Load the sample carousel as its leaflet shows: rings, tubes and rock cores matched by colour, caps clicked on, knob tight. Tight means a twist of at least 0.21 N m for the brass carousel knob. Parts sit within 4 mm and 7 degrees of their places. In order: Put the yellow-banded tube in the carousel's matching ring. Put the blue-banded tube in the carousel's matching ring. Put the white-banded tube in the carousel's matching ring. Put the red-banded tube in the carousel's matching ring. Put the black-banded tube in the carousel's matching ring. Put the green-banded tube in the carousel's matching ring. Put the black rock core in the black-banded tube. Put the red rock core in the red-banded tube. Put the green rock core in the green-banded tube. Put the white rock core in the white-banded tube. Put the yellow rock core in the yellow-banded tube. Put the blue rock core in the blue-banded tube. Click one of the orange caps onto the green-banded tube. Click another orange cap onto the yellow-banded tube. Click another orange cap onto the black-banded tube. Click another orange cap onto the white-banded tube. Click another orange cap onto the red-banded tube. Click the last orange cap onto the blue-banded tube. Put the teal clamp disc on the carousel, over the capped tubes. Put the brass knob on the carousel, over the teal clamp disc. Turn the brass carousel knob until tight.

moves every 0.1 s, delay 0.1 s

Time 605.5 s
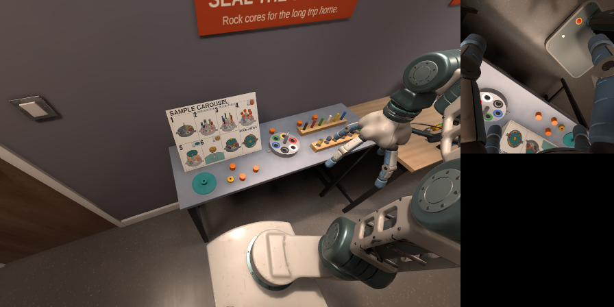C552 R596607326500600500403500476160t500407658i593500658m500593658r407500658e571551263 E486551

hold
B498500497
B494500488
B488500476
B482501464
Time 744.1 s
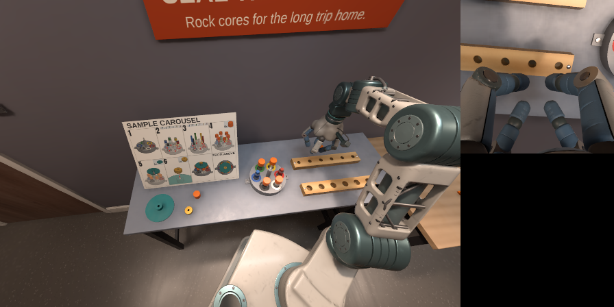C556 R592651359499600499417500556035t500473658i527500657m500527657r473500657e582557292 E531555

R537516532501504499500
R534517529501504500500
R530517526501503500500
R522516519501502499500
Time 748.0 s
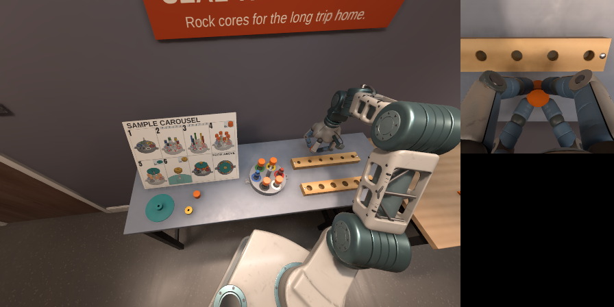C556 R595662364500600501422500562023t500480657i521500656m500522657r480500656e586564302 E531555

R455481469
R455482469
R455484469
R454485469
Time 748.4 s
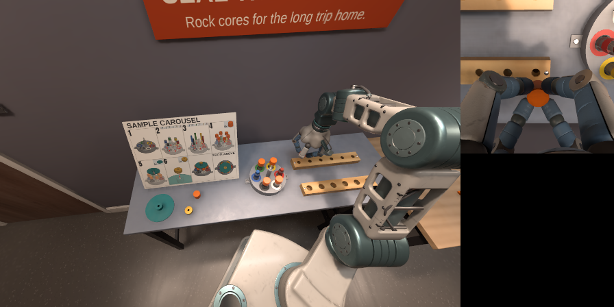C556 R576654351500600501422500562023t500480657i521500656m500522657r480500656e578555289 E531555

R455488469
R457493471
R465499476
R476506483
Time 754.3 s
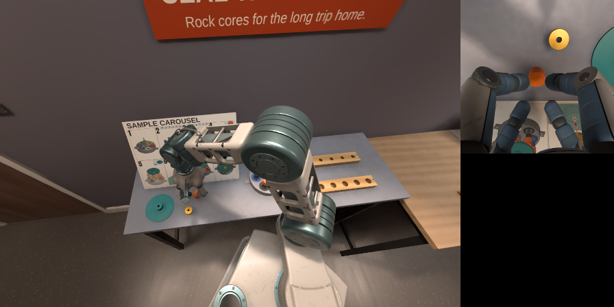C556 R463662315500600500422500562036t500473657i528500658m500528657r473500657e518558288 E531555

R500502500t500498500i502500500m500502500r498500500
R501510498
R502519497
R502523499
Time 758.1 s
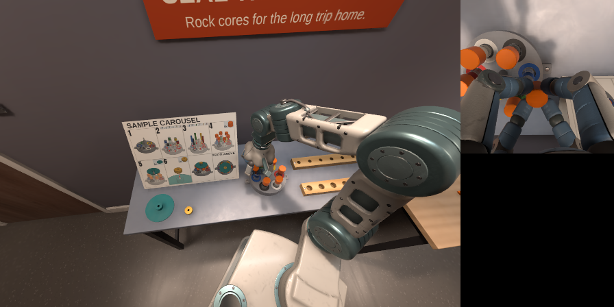C556 R525651331499600500421500562022t500480656i519500657m500521657r479500656e560550280 E531555

Rt500514493i475500486m500476486r524500487
hold
R500500500
Rm500475486
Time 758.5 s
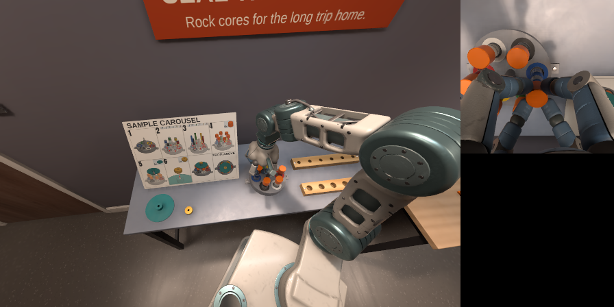C556 R528652332500600500421500562023t500479656i519500657m500521657r478500657e561550280 E531555

R500501500
R499503500
R499506500
R500511500
R500513500
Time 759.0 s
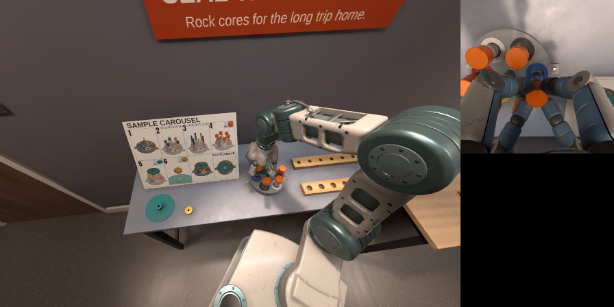C556 R527653332500600500421500562023t500479656i519500657m500521657r478500657e561551280 E531555

R500511500
R500508500
R500508500
R500509500
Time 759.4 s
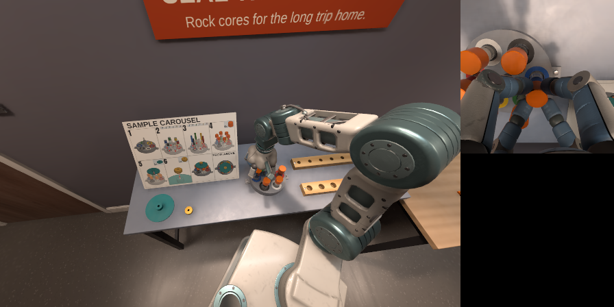C556 R527658332500600500421500562023t500479656i519500657m500521657r478500657e559551283 E531555

R501511500t500517491i472500482m500472483r528500483
R501512500t500520489i469500479m500469480r530500481
Rt500522488i466500477m500466478r533500479
R501508500
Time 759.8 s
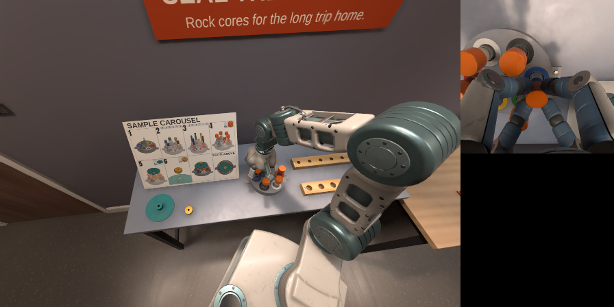C556 R527659333500600501421499562022t500480656i519500656m500521656r479500656e559551284 E531555

R501504499
R501500499
R501497500
R500496500
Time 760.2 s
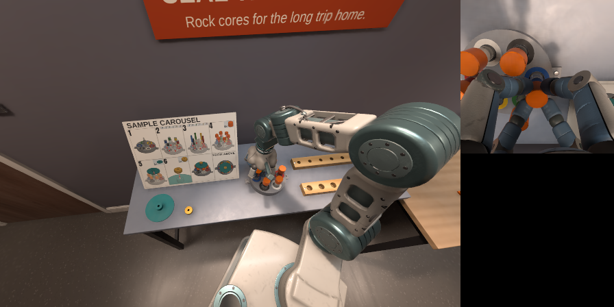C556 R527659332500600500421500562022t500480656i519500656m500521657r478500656e559551283 E531555

Rt500517491i473500484m500473484r526500485
Rt500515493i475500486m500476486r524500487
hold
hold
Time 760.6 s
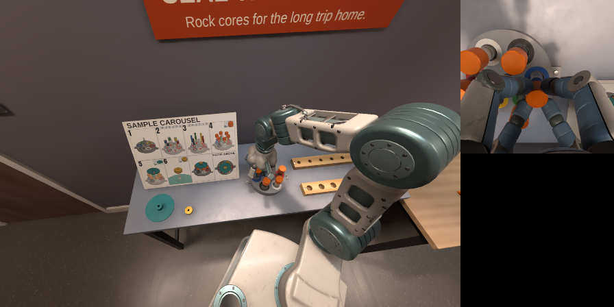C556 R527658332500600500421500562023t500479656i519500657m500521657r478500656e559551282 E531555

R500501500t500513494i478500488m500479489r521500489
R500502500t500506498i491500496m500491496r509500496
R500502500t500499500i501500500m500501500r499500500
R500500500t500497500i503500500m500503500r497500500
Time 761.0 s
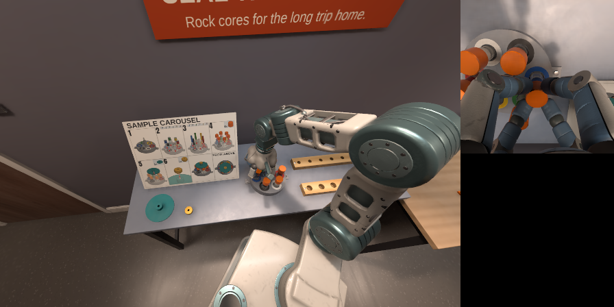C556 R527659332500600500421500562024t500479657i520500657m500521657r478500657e559551283 E531555

R499492499t500497500i503500500m500503500r497500500
R494485498
R480484494
R465487490t500499500i504500500m500502500
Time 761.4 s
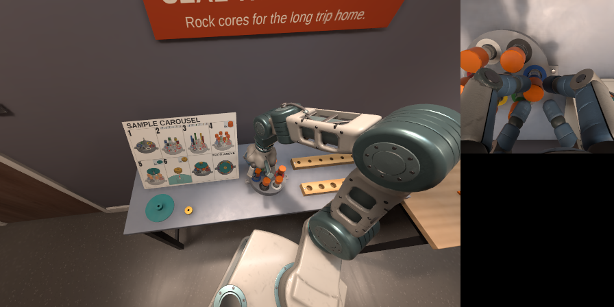C556 R525655331500600500422500562030t500476657i523500657m500525657r474500657e560551281 E531555

R453492486t500498500m500502500r499500500
R449496484m500502500
R447499484
R447501484t500499501r499500501
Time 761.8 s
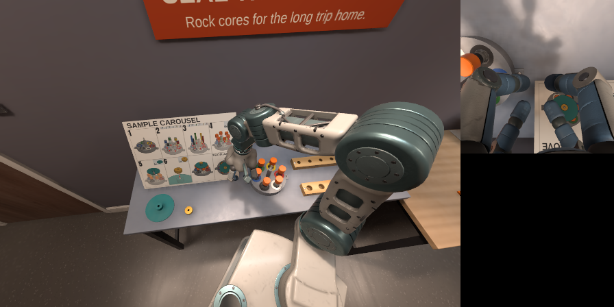C556 R506651326500600500422500562034t500474657i527500657m500526657r474500657e552551281 E531555

R447502484
R448503484i501500500
R447504484
R447504484
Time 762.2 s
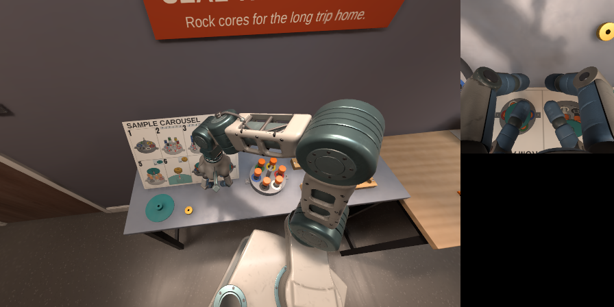C556 R483652319501600500422500562035t500473658i527500657m500527657r473500658e538552284 E531555

R447505484
R448506484
R448507484
R448507484
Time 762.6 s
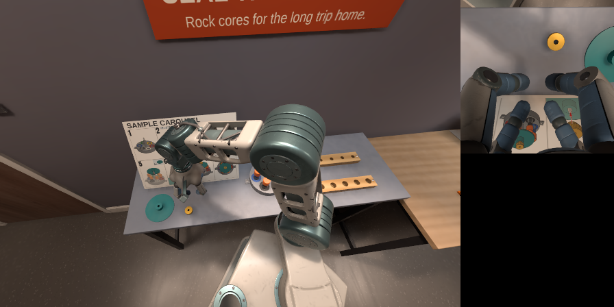C556 R461655312501600500422501562035t500473658i528500657m500527657r473500658e521556286 E531555

R448508484
R449509484
R452510485
R456510487
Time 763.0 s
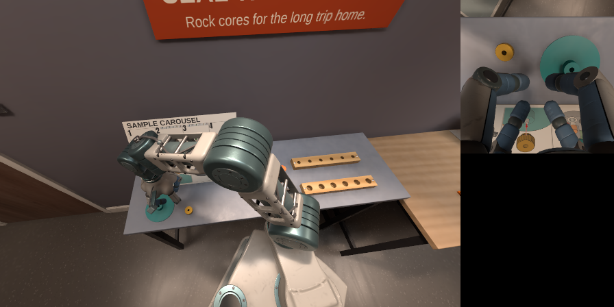C556 R439658305501600500422501562035t500473658i528500657m500527657r473500658e502562285 E531555

R467511490
R479510493
R491506497
hold
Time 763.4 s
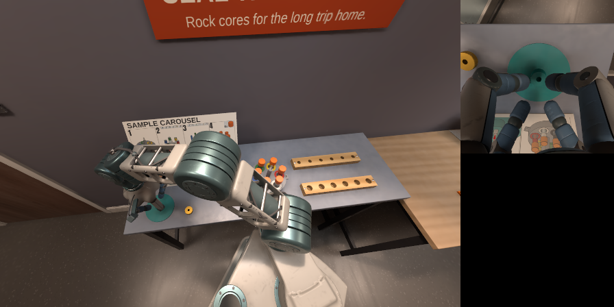C556 R426663302500600500422501562035t500473658i528500657m500527657r473500658e490568284 E531555

hold
hold
R501510500t500498500i502500500m500503500r498500500
R501520499
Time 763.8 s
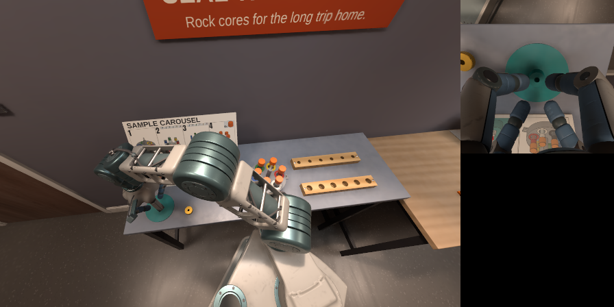C556 R426663302500600500421500562035t500473658i528500657m500527657r473500658e489568284 E531555

R501524499t500498500
R500522500
R500518500
R501513500
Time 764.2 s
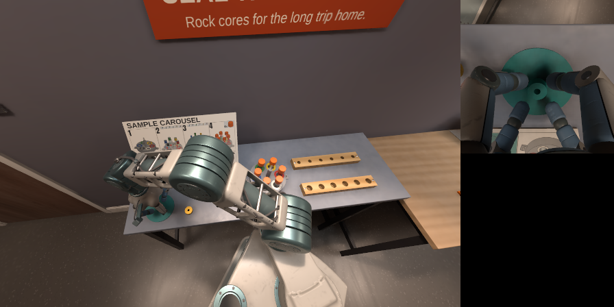C556 R426673301500600500421500562040t500471658i530500657m500530657r471500658e486571284 E531555

R500506500
hold
R500500500
hold
Rt500506500i495500500m500496500r506500500
hold
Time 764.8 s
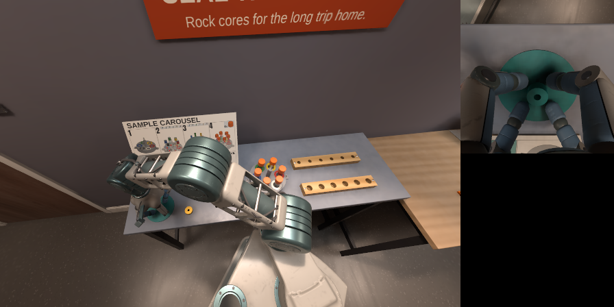C556 R426675301500600500421500562040t500471658i530500657m500530657r471500658e485572285 E531555

Rt500506500m500496500r506500500
Rt500506499i495500500m500496500r506500499
Rt500506500i495500500m500496500r506500500
Rt500503500m500496500r506500500
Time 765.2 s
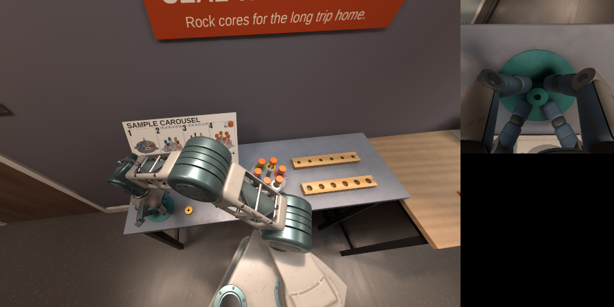C556 R426675301500600500421500562029t500478658i524500657m500525657r477500658e485572285 E531555

Rt500499500i501500500m500496500r500500499
Rt500509495i487500494m500487494r513500493
Rt500518490i474500485m500476486r526500484
Ri473500486m500475486r526500485
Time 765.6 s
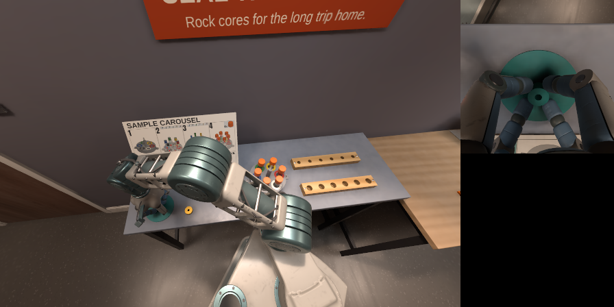C556 R426675301500600500422500562024t500480657i523500657m500523658r479500657e485572285 E531555

R501498500i475500486
R505491501i475500485m500476486r526500485
R512482503t500517491i474500485m500475486
R526476507m500474485r527500484
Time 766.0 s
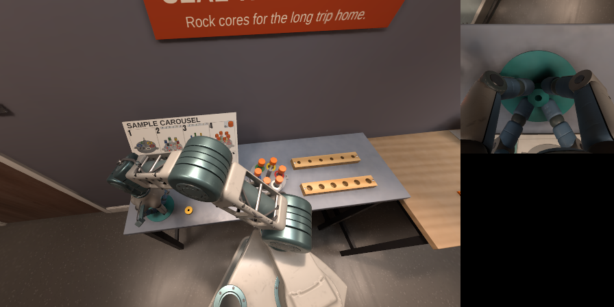C556 R427674302500600500421500562021t500482656i521500657m500521657r481500657e487572285 E531555

R539475511t500519490i472500483m500472483r529500482
R547476514t500521488i468500480m500469480r532500479
R550478514t500522487i466500478m500467478r534500477
R551480514
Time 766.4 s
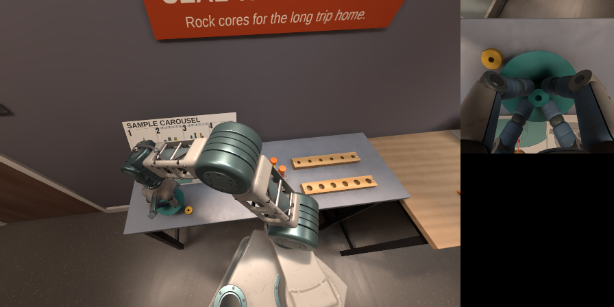C556 R441664306499600500422499562021t500482656i521500657m500521657r481500657e501563285 E531555

R552481515
R552483515
R552484514
R552484514
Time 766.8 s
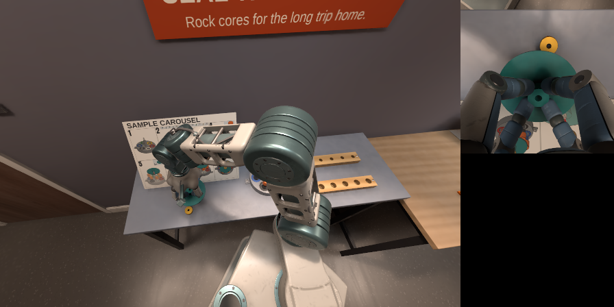C556 R463657312499600500421499562020t500482656i520500657m500521656r481500657e521556285 E531555

R552485515
R552486515
R553486515
R553487515
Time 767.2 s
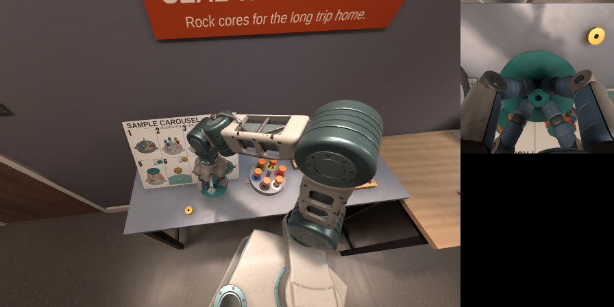C556 R485650318499600500421499562020t500482656i520500657m500521656r481500657e539551283 E531555

R553488515
R552489515
R553489515
R553490515
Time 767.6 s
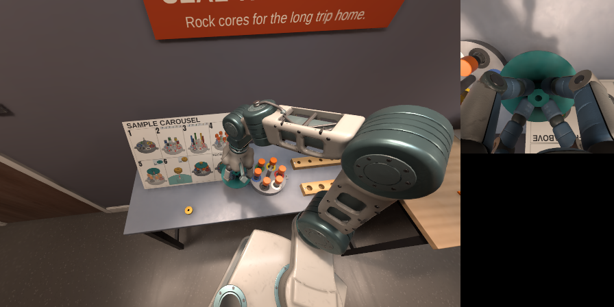C556 R508645324499600500421499562020t500482656i520500657m500521656r481500657e555550278 E531555

R553492515
R550495514
R545499513
R534504510
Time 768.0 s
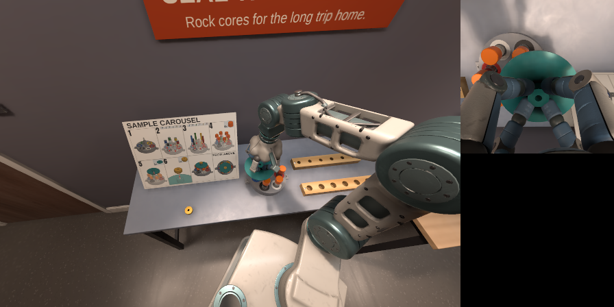C556 R530642331499600500421500562020t500482656i520500657m500521656r481500657e565549274 E531555

R522507506
R510506503
hold
hold
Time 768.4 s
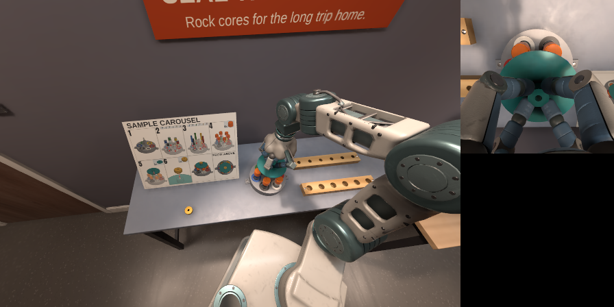C556 R540644333500600500421500562020t500482656i520500657m500521656r481500657e568550274 E531555

hold
hold
R501500500
R501503499
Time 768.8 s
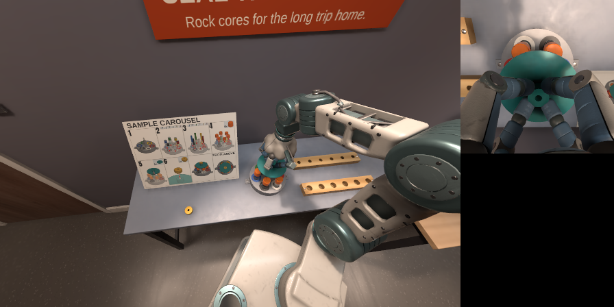C556 R540644334500600500421500562020t500482656i520500657m500521656r481500657e568550274 E531555

R501508499
R500512500
R501513500
R501513500
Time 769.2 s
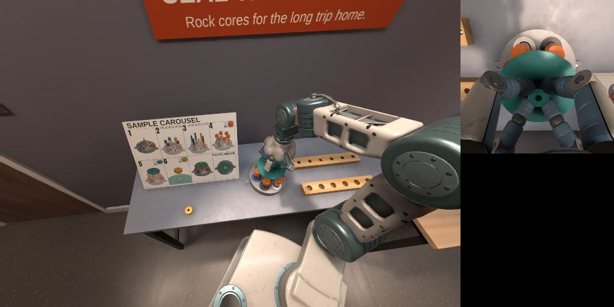C556 R541648333500600500421500562020t500482656i520500657m500521656r481500657e567550275 E531555

R500510500
R500507499
R500504500
R500501500
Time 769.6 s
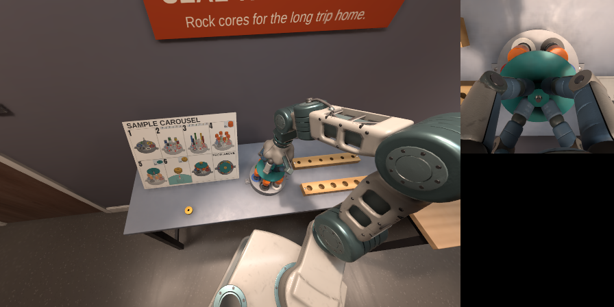C556 R541652333500600500421500562020t500482656i520500657m500521656r481500657e566550277 E531555

Rt500521488i466499477r533499477
hold
Rt500516492i473499485m500474485r526499485
R500500500t500506498i490500496m500491496r509500496
R500501500t500499500i501500500m500501500r499500500
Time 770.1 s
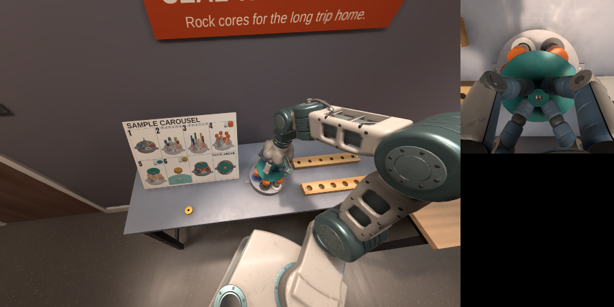C556 R541653333500600500421500562021t500482656i521500657m500521656r481500657e566550277 E531555

Rt500497500i503500500m500503500r497500500
R500499500t500495500i505500500m500505500r495500500
R499491499t500491500i508500500m500508500r491500500
R495482497500498500500
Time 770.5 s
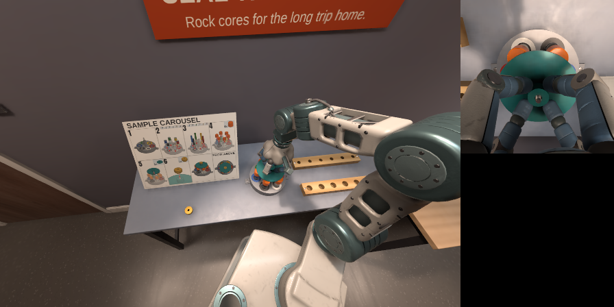C556 R541652333500600500421500562029t500477657i525500657m500525657r477500657e566550277 E531555

R482480492500495500500i504500500m500503500r495500500
R468484487500492500500i501500500
R457491482500489500500
R452497479500487500500
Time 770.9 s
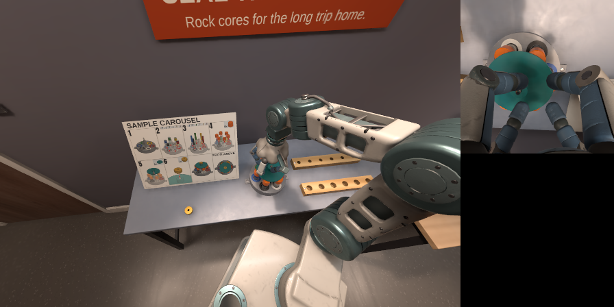C556 R531645329500600501416500555040t500471657i530500657m500530657r471500657e566549273 E531555

R449502478500486500500
R448506478499486500500
R449508478499486500500
R450509479500486500500
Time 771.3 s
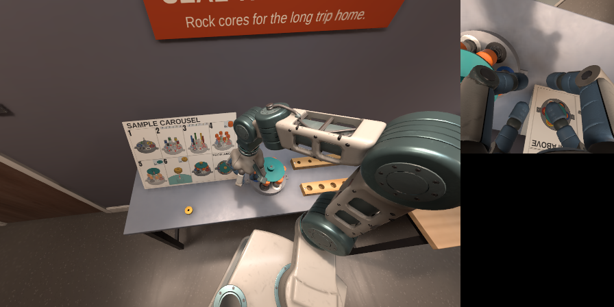C556 R510646320500600500407500537040t500471657i530500657m500530657r471500657e558549275 E531555

R450510479500486501500
R450512479500487501500
R451514479500487501500
R450514479500487501500
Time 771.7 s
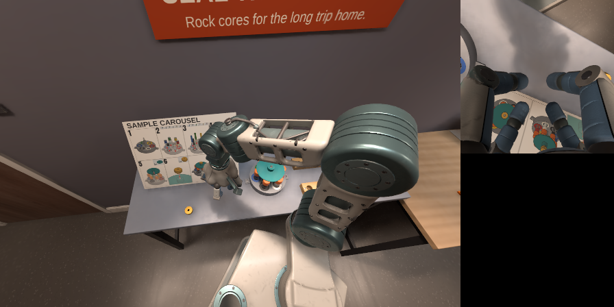C556 R488651311500600500402500518040t500471657i530500657m500530657r471500657e545550279 E531555

R451515478500487500500e461510507
R452516479500487500500e460512505
R457517481500488501500e461512502
R460517484500489501500e464510500
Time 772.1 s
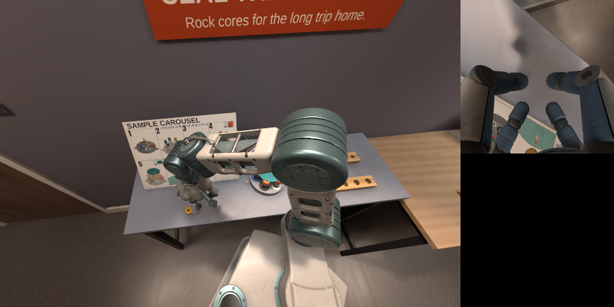C556 R467658302501600500400501499040t500471657i530500657m500530657r471500657e527554282 E531555

R471516488500492501500
R482513492500495501500
R492507496
hold
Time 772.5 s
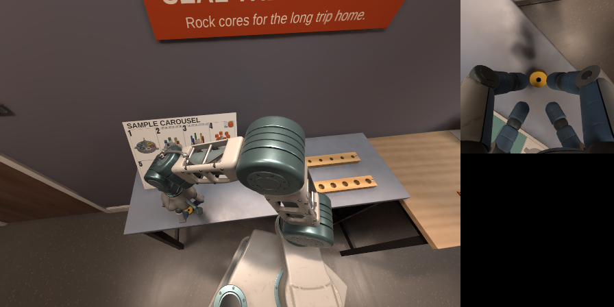C556 R457664298501600500401501488040t500471657i530500657m500530657r471500657e515558282 E531555

hold
hold
R502510499t500497500i503500500m500503500r497500500
R503520499
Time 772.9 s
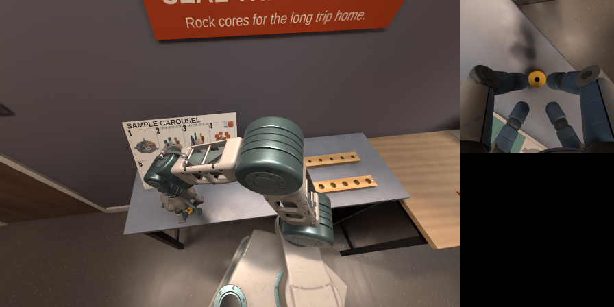C556 R456665298500600500401500488040t500471657i530500657m500530657r471500657e514559282 E531555

R502524499
R501522500
R501518500
R501513500
